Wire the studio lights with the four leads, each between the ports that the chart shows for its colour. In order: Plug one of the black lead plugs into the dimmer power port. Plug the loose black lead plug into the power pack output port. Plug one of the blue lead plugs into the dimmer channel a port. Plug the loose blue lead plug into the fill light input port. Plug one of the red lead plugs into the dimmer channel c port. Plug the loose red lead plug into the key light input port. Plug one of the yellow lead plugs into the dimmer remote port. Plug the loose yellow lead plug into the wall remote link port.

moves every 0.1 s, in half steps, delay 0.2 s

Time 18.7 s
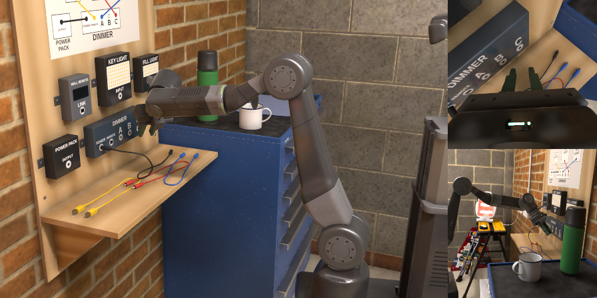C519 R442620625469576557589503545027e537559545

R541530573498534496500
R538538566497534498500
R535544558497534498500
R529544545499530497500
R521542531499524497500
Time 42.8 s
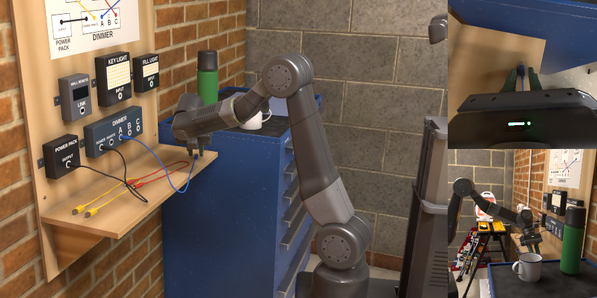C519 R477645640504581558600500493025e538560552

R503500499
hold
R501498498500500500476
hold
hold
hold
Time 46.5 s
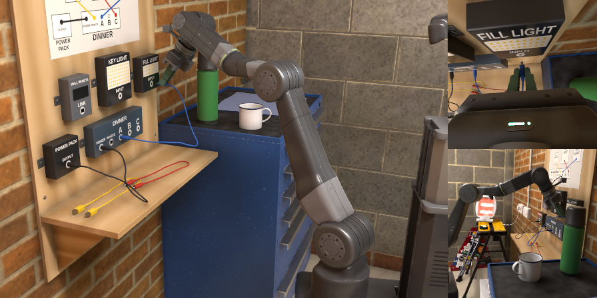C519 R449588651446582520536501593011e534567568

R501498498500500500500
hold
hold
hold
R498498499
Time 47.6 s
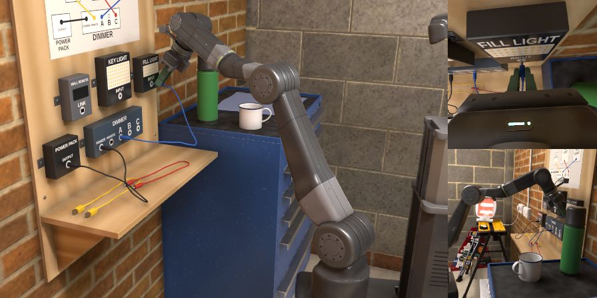C519 R446588652445581521536500593011e531569570

R485498505
R484498504
R483500506
hold
hold
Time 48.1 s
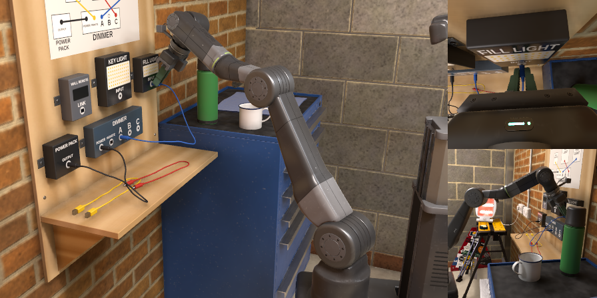C519 R444588653446582520536501593011e528571572

hold
R496500500
R501500498502500504513
hold
hold
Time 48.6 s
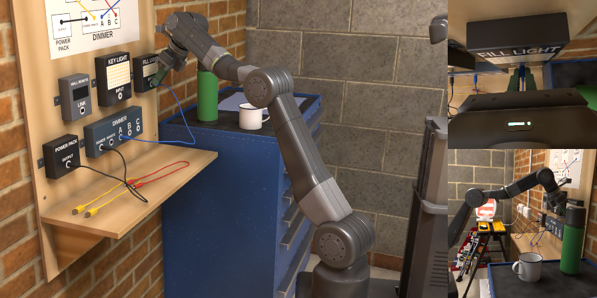C519 R444588653445581521536500593011e529570571

hold
hold
hold
R505494496
R508490495
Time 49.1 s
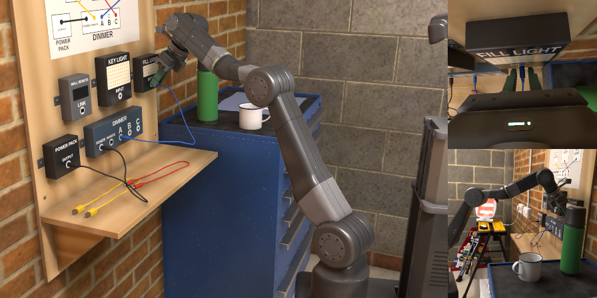C519 R443588653445581521535500593024e530570571

R511486490500498500515
R516480477500494500500
R519478460501490498500
R519484437501488498500
R514498418500486500500
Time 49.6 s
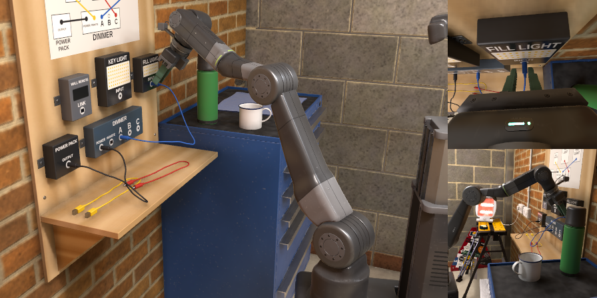C519 R446585649444581519531500595038e533567568

R507512409500484500500
R499530407498484499500
R491546409498484499500
R486554413501486498500
R484558414501486498500
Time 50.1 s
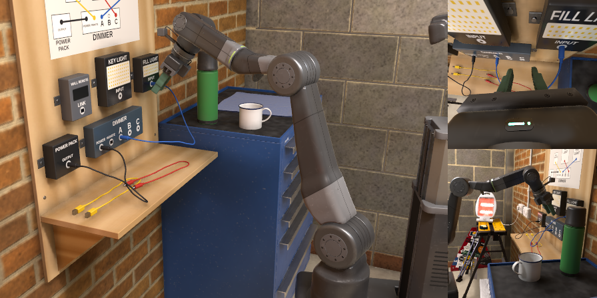C519 R447591625442581510517500598039e544558552

R483562415500484500500
R482564420500484500500
R480566423498484499500
R476572430498484499500
R471576439500484500500
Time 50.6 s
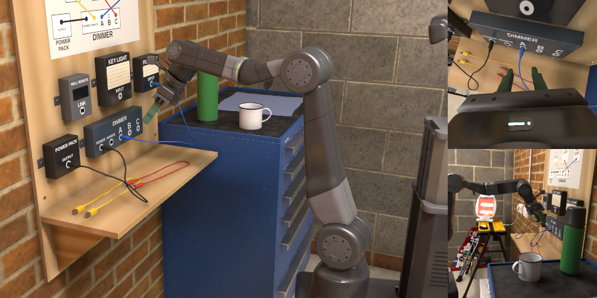C519 R442609602442582502503500600039e549555544

R469578447500486500500
R472578453500486500500
R478572462500486500500
R486560473498488499500
R494546483498492499500
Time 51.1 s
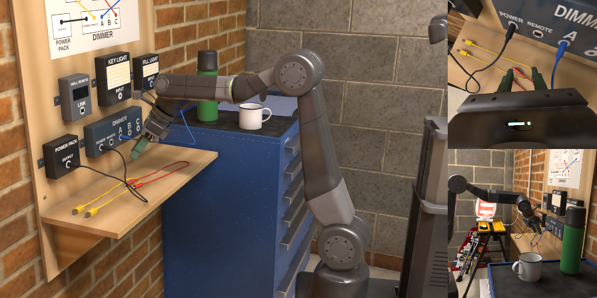C519 R433632587443582493488500599039e543556543

R498532492500494500500
R502520497
R503512499500498500500
R503504499
hold
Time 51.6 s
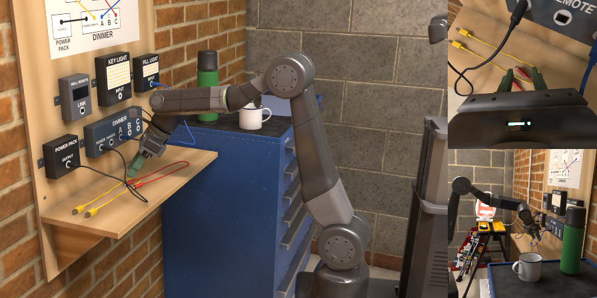C519 R432640586444582490483500599039e539558544

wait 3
R501500498500500500505
R501502498
R500504500
R498508499
R498510499
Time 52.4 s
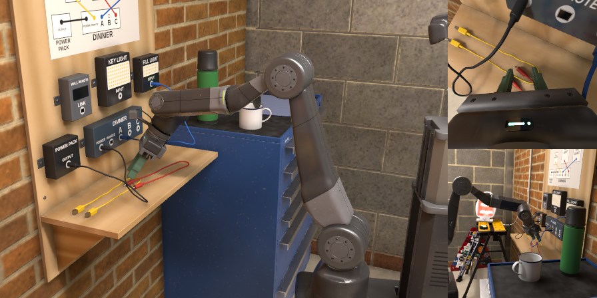C519 R432640586444582490483500599044e538558545

R498512496
R498516496
R497518498
R498514499
R498510499
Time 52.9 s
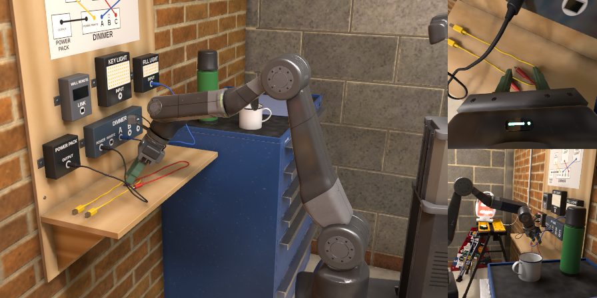C519 R431645586444582490483500599044e536559545

hold
hold
hold
R501502498502500501460
R501502498503500499460
R500502500501500498460
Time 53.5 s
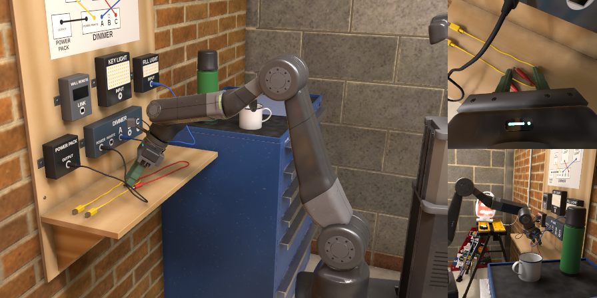C519 R431646586443582490483500599044e536559545

hold
R500502500500500500460
hold
hold
hold
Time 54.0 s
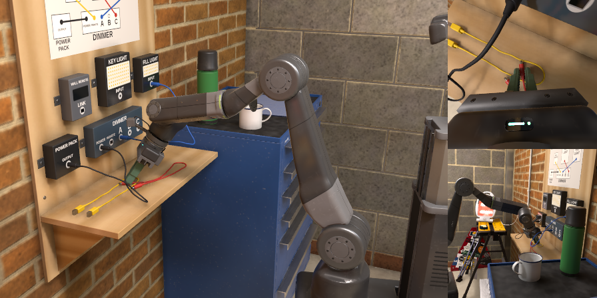C519 R431645585444582490483501598011e536559546

hold
hold
hold
hold
hold
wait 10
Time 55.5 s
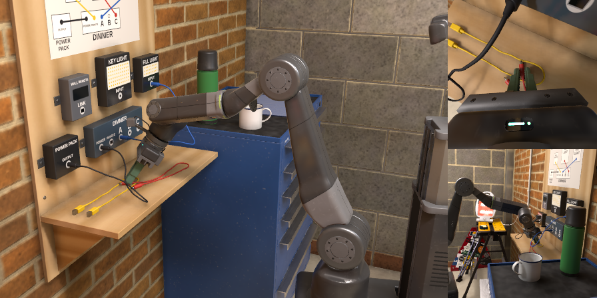C519 R431645585444582490483500599011e536559545

hold
R503500499
R504490500500504500500
R507466504500508500500
R509442508500512500500
R510424515501516498500
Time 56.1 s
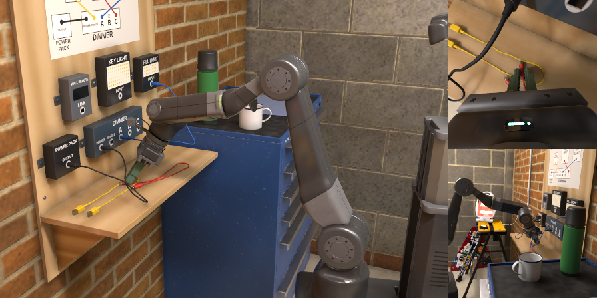C519 R431644586444582491485501599011e537559545

R510412522500520500500
R512404528500520500500
R514402531502520501500
R514414539500520500500
R518430548500520500500
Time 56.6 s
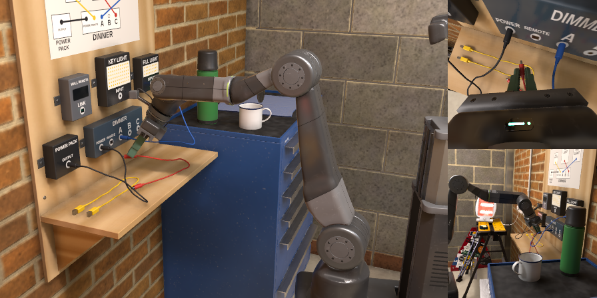C519 R433621592443582501502500600011e545556542

R524454565500522500500
R529474577500522500500
R532500584500520500500
R532520584503520499500
R525534575501518498500
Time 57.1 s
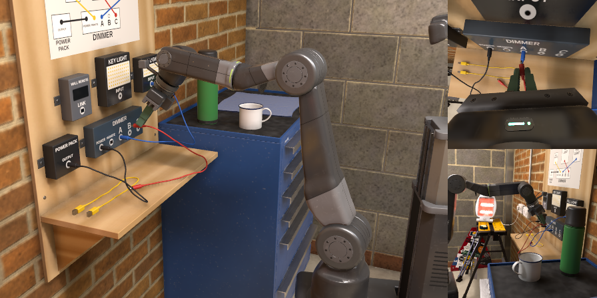C519 R439607609445583512522501598011e545556546

R516538560500516500500
R505532542502514501500
R494524526502512501500
R488512516500508500500
R485506510500504500500
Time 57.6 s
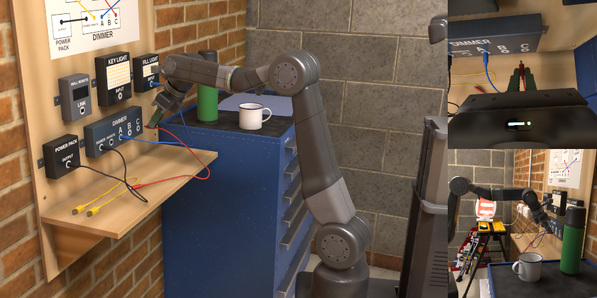C519 R443616627447583520537500593011e541559552

R488502505500504500500
R493500500
hold
hold
hold
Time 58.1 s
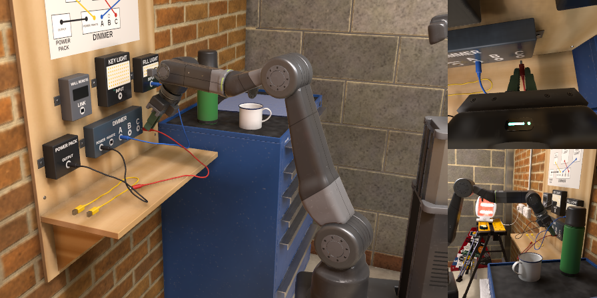C519 R440618629449583522540501591011e538560553

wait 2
R498498499
R495498501
R492498502
R492496502
R490496501
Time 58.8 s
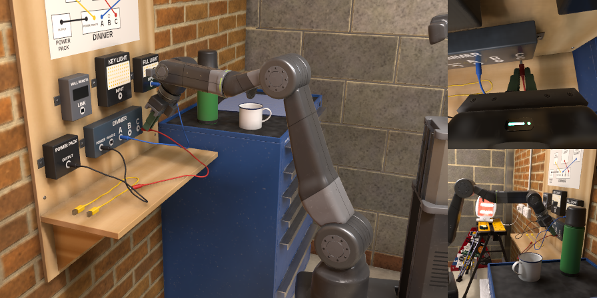C519 R439618630449583522540500592011e537561554

R489498503
R486498504
R485498505
R483498506
R483500506
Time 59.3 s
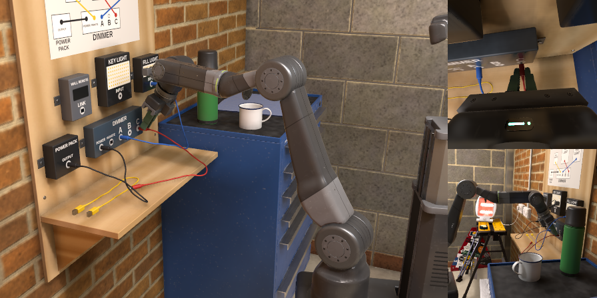C519 R437618630450584522540500592011e534562555

R486500504
hold
hold
R495498501
R499500497501500505513
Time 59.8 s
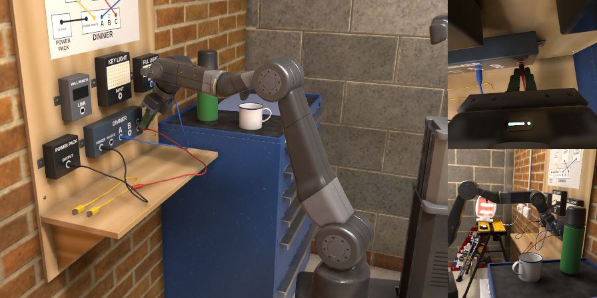C519 R436618631450584522540500592011e533563556

R499500497502500504500
R499498497
hold
hold
R501498498
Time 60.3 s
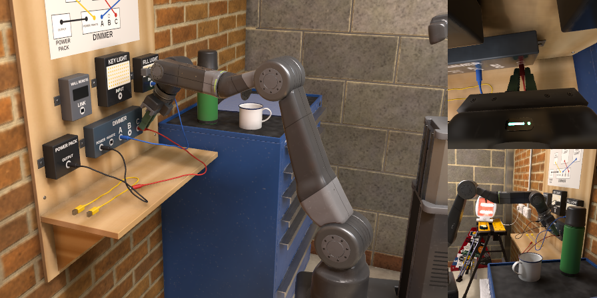C519 R435618631449583523540500592024e534562555

R504496498
R506492497499498502500
R510484492499494502500
R513474482502488501500
R514468469502482501500
R512464452500474500500
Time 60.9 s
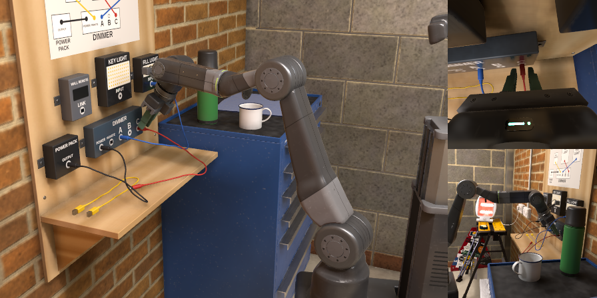C519 R437616630447582520537501593024e536561554

R510464436499470502500
R506472422499468502500
R505484412499464502500
R503498409499464502500
R504510410500464500500
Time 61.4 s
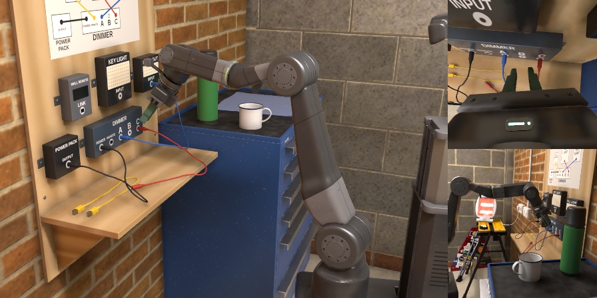C519 R439608611442582504507501600024e544557548

R503524416500464500500
R504536426499464502500
R504552438499464502500
R504564449499466502500
R505570456499466502500
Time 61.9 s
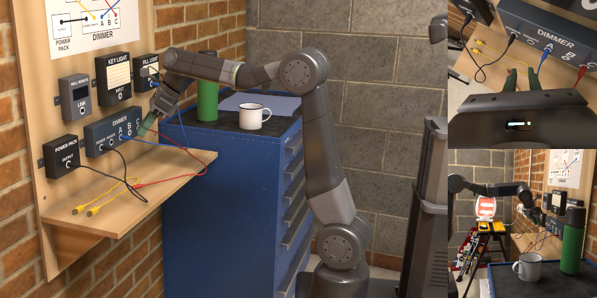C519 R440616589444581484473500596024e547555544

R505568461499468502500
R504562470500472500500
R503554479500478500500
R503542488499484502500
R503528495500488500500
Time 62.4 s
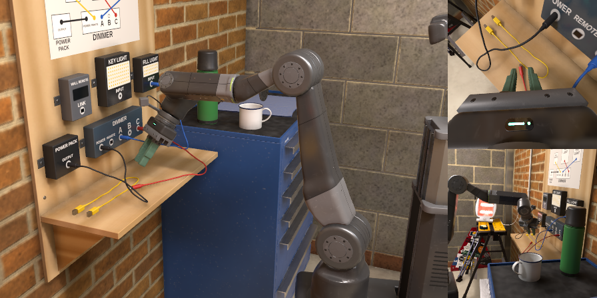C519 R440633580449580469449500586024e542557546

R502518497500492500500
R501510498
R503504499
hold
hold
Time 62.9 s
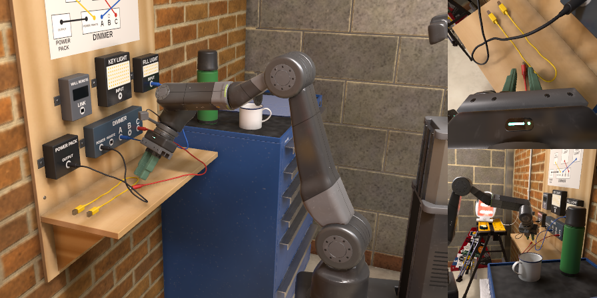C519 R440640579451580465442500581024e539558548

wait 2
R501504498500500500497
R499512497
R496522495
R494526494503500499500
R494522494
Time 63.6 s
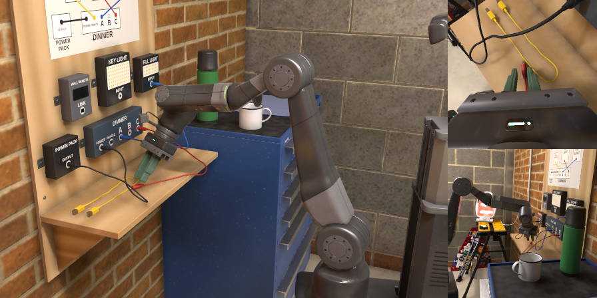C519 R440643579451580465442500581021e538559548

R499514495
hold
R501500498
R501498498500500500479
hold
hold
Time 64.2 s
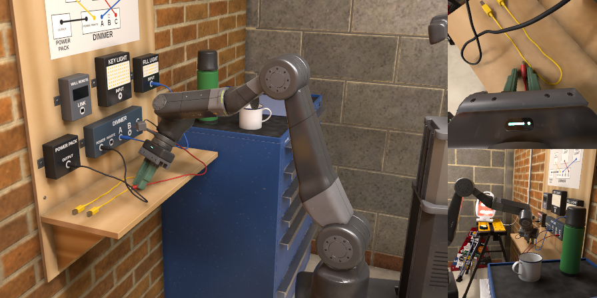C519 R439646578452581466442500581021e536560549

hold
hold
hold
hold
hold
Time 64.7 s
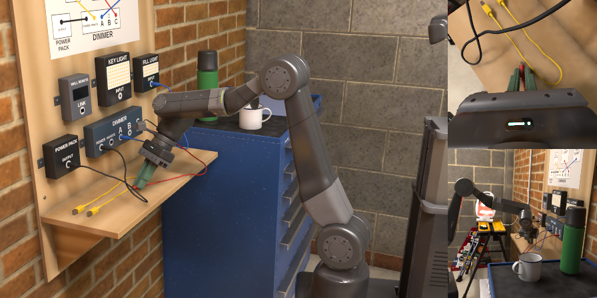C519 R439646578452581466442500581011e537560549

R503492499500504500500
R503482499500508500500
R503464502500514500500
R503448506500520500500
R502434513500526500500
R500424519500532500500
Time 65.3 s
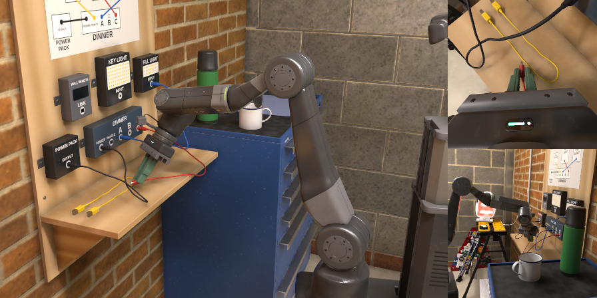C519 R439637579448581472453500588011e541557546

R497416524500534500500
R497416528502534501500
R496418535502536501500
R497420540500536500500
R496424546500536500500
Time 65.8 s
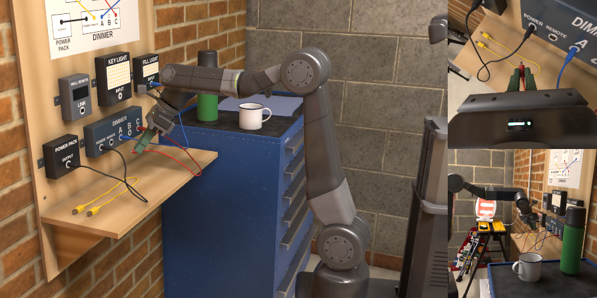C519 R438617587442581489482500598011e549554541

R495426553500536500500
R496426551500536500500
R498426547502534501500
R495432539502532501500
R492444533500530500500
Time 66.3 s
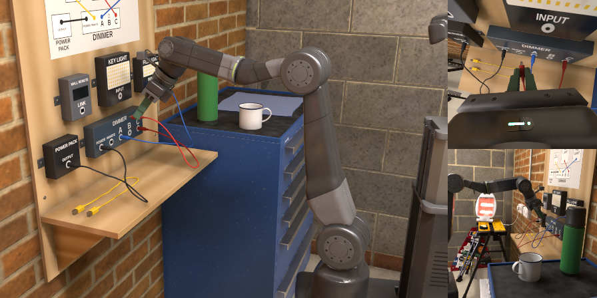C519 R437594602442581511519500598011e547555542

R489462526500524500500
R486478520500516500500
R483492513500512500500
R483502509502510501500
R489502503
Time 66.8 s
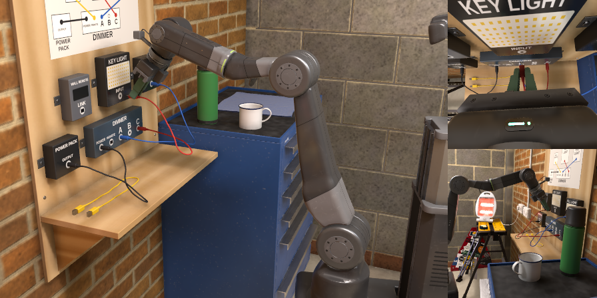C519 R433587608445581521536500593011e540557544

R495500501500502500500
hold
hold
hold
hold
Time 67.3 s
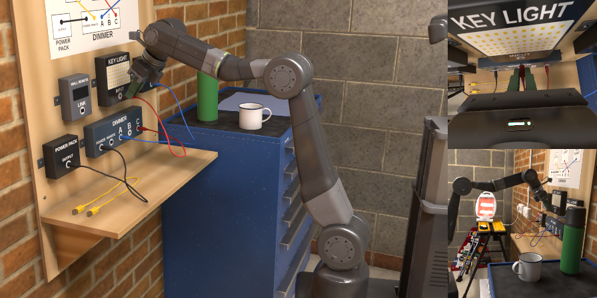C519 R431588609446581523538500592011e538558545

hold
hold
R498498499
R495498501
R492500502
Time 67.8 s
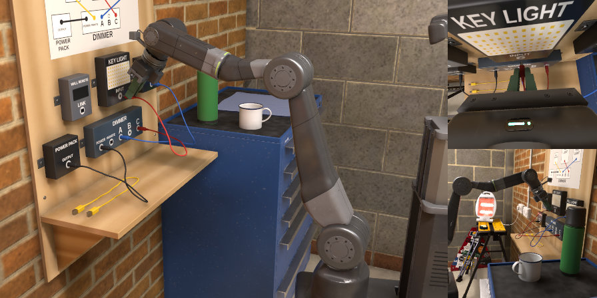C519 R431588609446581523538500592011e538558545

R492500502
R490498501
R489498503
R488498505
R485498505
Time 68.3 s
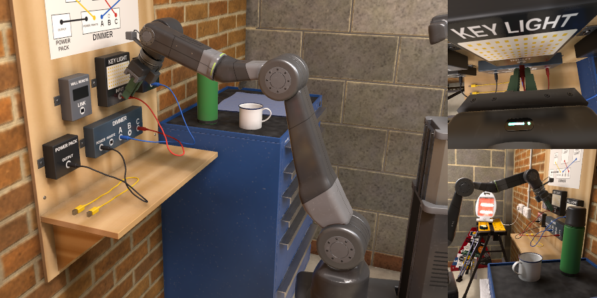C519 R428588609446581522538500592011e535560546

R484498507
R482498508
hold
hold
hold
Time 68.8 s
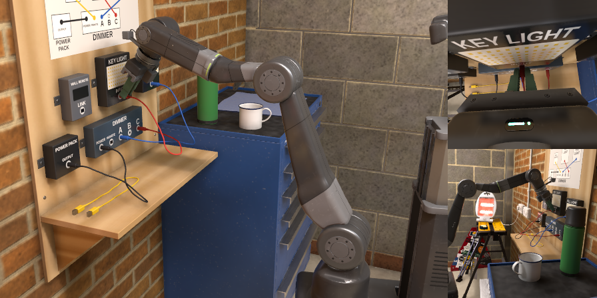C519 R427588610447582522538500592011e532561548

hold
R495498501
R500498500501500505513
R500498500502500504500
R500498500
R500498500
